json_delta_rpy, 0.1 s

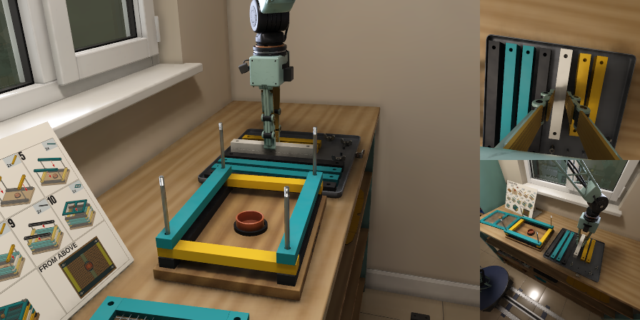R 921 -445 58, 0 0 -100, 48 -88 0, 29. Base. Camera 31 433 492, 71 -60 -37, -66 -75 -5

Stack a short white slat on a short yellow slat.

{"arm": {"position": {"x": 0.0, "y": -0.1, "z": 6.8}, "grip": 0.07}}
